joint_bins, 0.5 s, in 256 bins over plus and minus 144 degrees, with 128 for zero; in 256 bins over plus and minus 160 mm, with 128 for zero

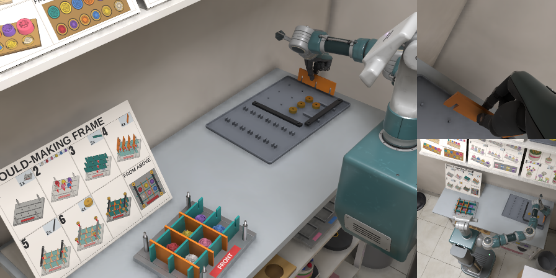R joints 87 60 -94 65 51 -88 99, 576 -570 75, -1 -7 -100, -2 -100 7, 0, tips 15 40 125, 16 56 125, 7 45 64, -10 42 58, -22 41 53. Torso joints 670. Base. Camera -220 868 1034, 53 -59 -61, -75 -66 -1

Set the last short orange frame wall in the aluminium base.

132 129 128 142 130 117 136 0 128 128 128 128 128 128 128 128 128 128 128 128 128 128 128 127 128 128 128
